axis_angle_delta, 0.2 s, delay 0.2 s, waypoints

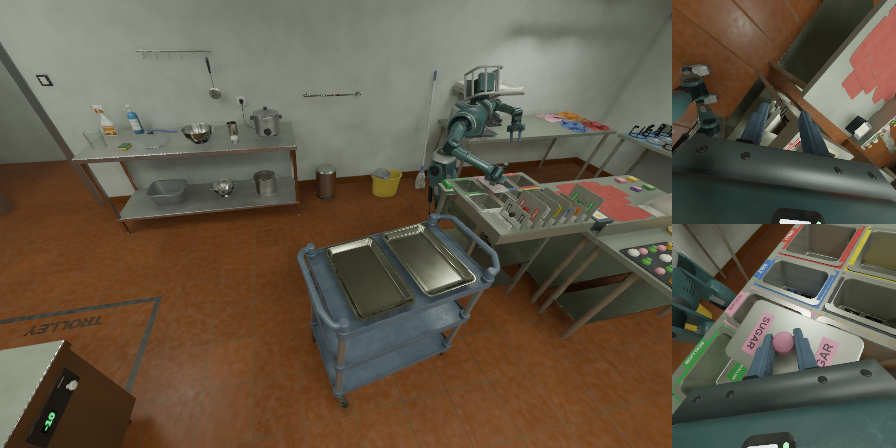R 390 -343 998, 0 77 -64, 100 0 1, 27. L 367 296 1074, 36 -7 -93, 91 -18 37, 42. Base. Camera 489 -2187 1882, -46 61 -64, 79 62 3

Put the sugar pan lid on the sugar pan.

right position: -3.0 6.9 -1.5; rotation: 0.50 0.65 -0.58 0.1; gripper: 0.0
left position: 0.0 0.0 0.0; rotation: 0.78 -0.61 -0.11 0.6
base: -0.1 0.0 -0.1
